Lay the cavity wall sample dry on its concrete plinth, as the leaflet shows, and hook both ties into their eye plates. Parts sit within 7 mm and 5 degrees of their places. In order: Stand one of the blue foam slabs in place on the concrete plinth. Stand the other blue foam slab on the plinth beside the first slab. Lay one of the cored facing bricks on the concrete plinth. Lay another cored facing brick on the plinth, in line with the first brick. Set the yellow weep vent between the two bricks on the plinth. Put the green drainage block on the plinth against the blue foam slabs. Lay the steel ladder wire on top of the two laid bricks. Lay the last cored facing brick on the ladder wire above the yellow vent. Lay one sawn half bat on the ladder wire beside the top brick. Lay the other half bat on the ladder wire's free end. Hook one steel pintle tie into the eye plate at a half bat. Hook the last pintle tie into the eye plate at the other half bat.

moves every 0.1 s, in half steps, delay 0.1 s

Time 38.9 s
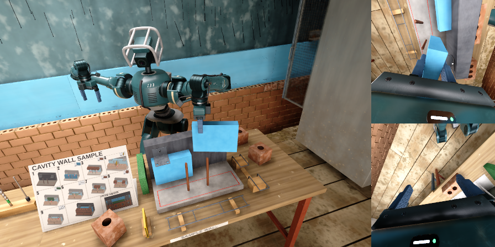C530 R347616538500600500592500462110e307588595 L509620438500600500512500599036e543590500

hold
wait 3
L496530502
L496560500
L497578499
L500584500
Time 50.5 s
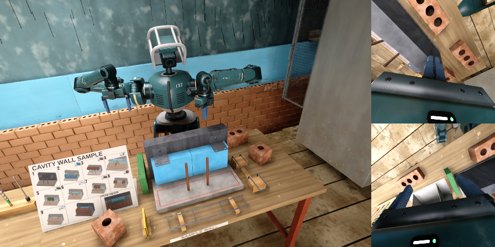C530 R401616494500600500600500499110e343588532 L516631485501600500566500575004e585585512

L433510521501568502500e455486458
L440518518500566500500e455492460
L446524516500566500500e458502461
L453532513500568500500e463510463
L460536512500568500500
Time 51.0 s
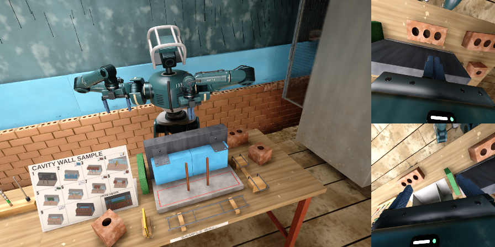C530 R401616494500600500600500499110e343588532 L498635490500600500598500519004e572582500

L467544509501566502500
L473554507500566500500
L481560506500568500500
L487566505500568500500
L494572502500568500500e490542482
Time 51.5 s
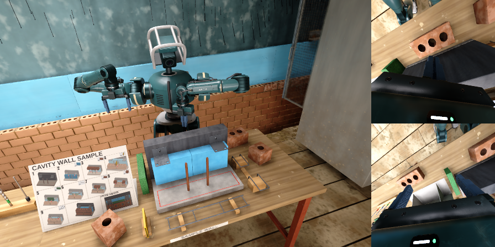C530 R401616494500600500600500499110e343588532 L489648493500600500589500455004e564590491

L497576499500568500500e492540486
L500578500500566500500
L500574500500562500500
L500558500500550500500
L502540499500534500500
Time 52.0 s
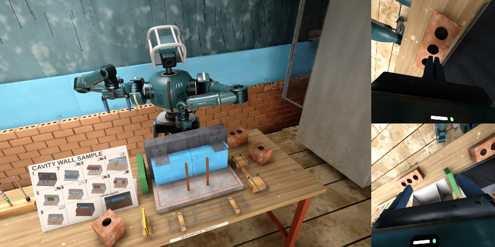C530 R401616494500600500600500499110e342588532 L489669494500600500545500411004e562602487

L502520499500518500500
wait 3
L500500500
hold
hold
L502522504
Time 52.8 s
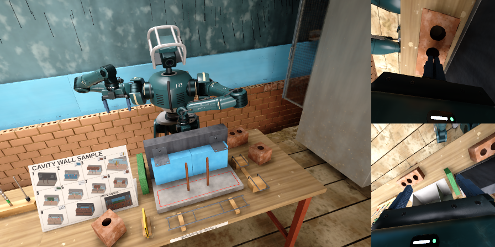C530 R401616494500600500600500499110e342588532 L489675493500600500529501404004e562606486

L502546506497500499500
L503554503
L501550502
L500536500
L500524500500500500528
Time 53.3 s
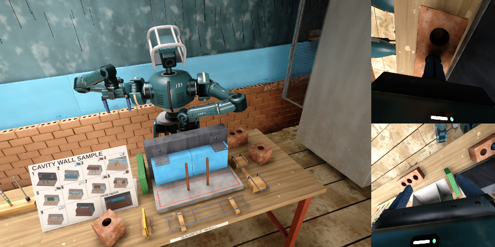C530 R401616494500600500600500499110e343588532 L489685494500600500530499404004e561612485

L499514498
L500508500
hold
L501502502
hold
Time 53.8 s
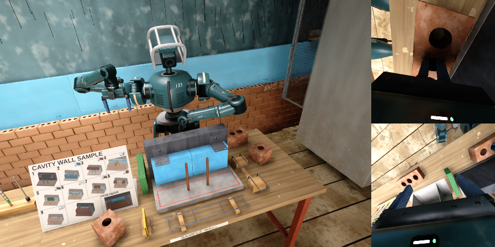C530 R401616494500600500600500499110e343588532 L489689494500600499530499404018e561614485

hold
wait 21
Re500500500 L501472502e503476501
L501438502
L496398500
L496378500
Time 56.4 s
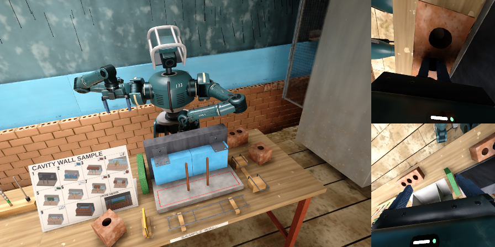C530 R401616493500600500600500499110e343588532 L490685494501600501530500405018e561611485

L497376499
L497376499e510428518
L497376499e508430520
L497376499e507438521
L499376498499498503500e505442524
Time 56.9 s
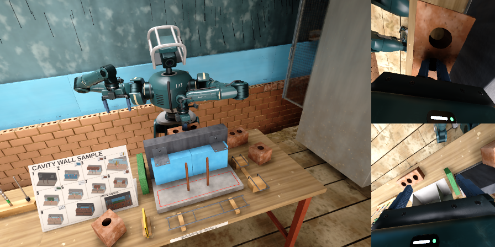C530 R401616494500600500600500499110e343588532 L489655494501600500529500404018e563594489

L501378497499496503500e506444526
L510386492497486503500e510450528
L520396485496476502500
L527422482498468501500
L529446481498464501500
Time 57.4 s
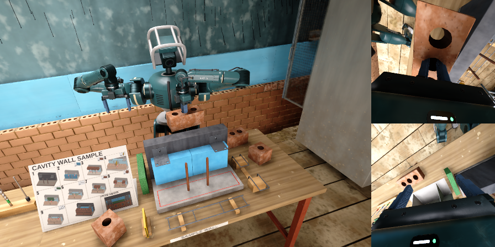C530 R401616494500600500600500499110e343588532 L492626492501600500539500408018e566582495

L530466479498462501500
L530474479498464501500
L531480481498464501500
L530484479498464501500
L528486478500464500500
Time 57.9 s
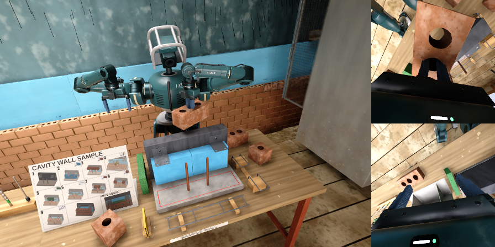C530 R401616494500600500600500499110e343588532 L501620487500600500569500428018e572581501

L525486477500464500500e513494516
L523486477498464501500e511492517
L522486476498464501500e509496511
L520484474500464500500e505496507
L519486473500464500500e504498505
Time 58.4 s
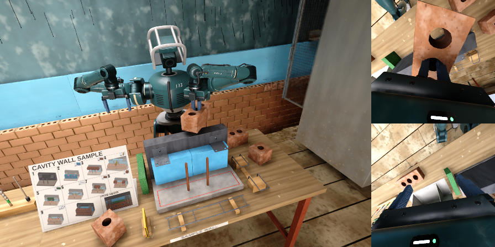C530 R401616494500600500600500499110e343588532 L508620480500600500590500457018e577581505

L519486473500466500500e502496506
L516486472500466500500
L516486470498464501500
L514486470498464501500
L514486470500464500500
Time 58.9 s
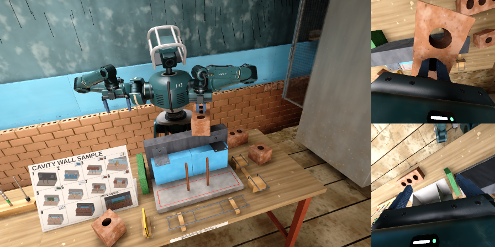C530 R401616493500600500600500499110e343588532 L513620471500600500600500491018e578581505

L514484470500466500500
L514484470498466501500
L513486469497464499500
L510486468499464498500e488486496
L510484468500464500500
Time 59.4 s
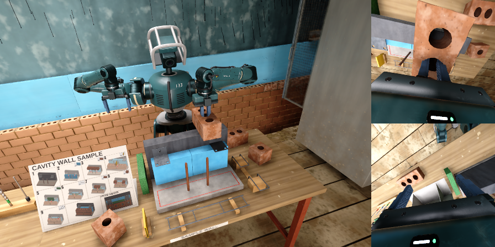C530 R401616494500600500600500499110e343588532 L517620462500600500596500527018e577582504

L510484468498464501500
L510484468498466501500
L510486468500466500500
L509486470500464500500
L509486470497464499500
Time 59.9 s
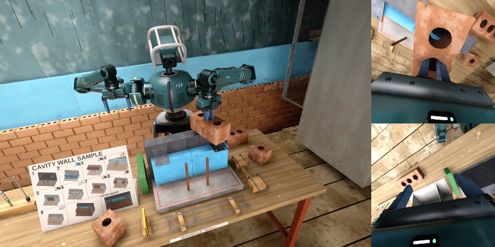C530 R401616493500600500600500499110e343588532 L520620452500600501581500559018e574580502

L509486470497466499500
L509488470500466500500e484488494
L507490471500464500500
L508488473498464501500
L509490475498464501500
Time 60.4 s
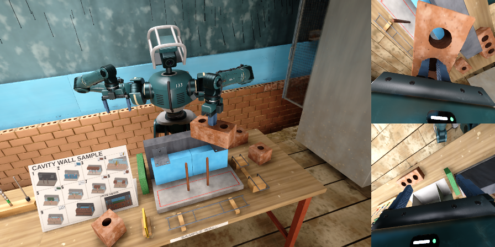C530 R401616493500600500600500499110e342588532 L523621443500600501555499583018e570579500

L509492475499464498500
L507492475499466498500
L506494478498466501500
L505498481498464501500
L506500482499464498500
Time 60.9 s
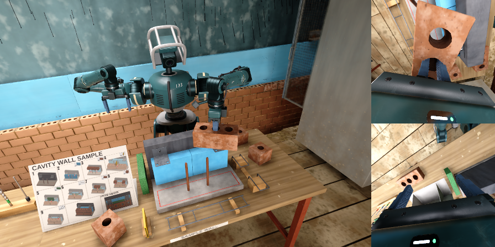C530 R401616493500600500600500499110e342588532 L526623435500600500522500597018e567581497

L505502485499466498500e487494495
L504506488500466500500e490494498
L501508493498466501500
L501510497498468501500
L501510502500472500500
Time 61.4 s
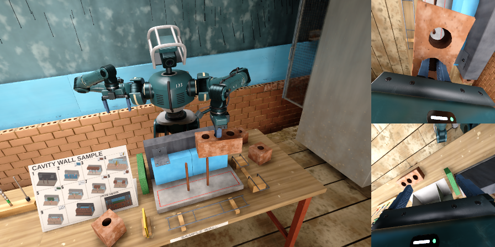C530 R401616493500600500600500499110e342588532 L527629430500600500487500599018e565581495

L500500504500484500500
L497488503
hold
hold
hold
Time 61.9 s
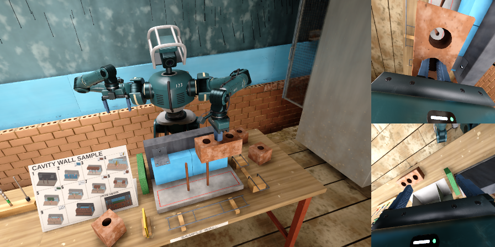C530 R401616493500600500600500499110e342588532 L527633430499600500474499596018e566583495

hold
L500484504499500498500
hold
L499482503
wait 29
L500500504
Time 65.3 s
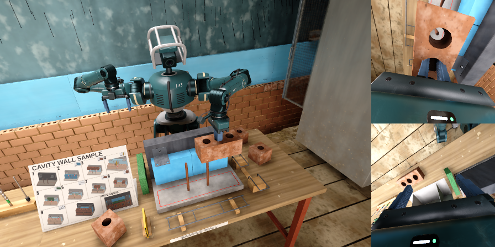C530 R401616493500600500600500499110e342588532 L527633430500600500474500597018e566583495

L500516504498500501500
L500528504
L499530503
L499540503
L499548503e503516497
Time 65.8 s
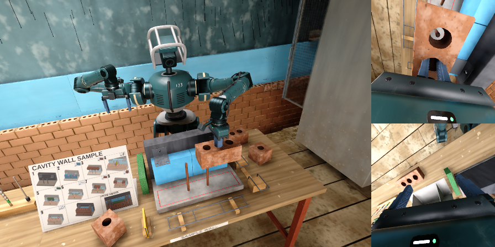C530 R401616493500600500600500499110e342588532 L527643430500600500474500597018e568586494

L499554503e500514496
L499550503
L499536503
L499520503
L499500503
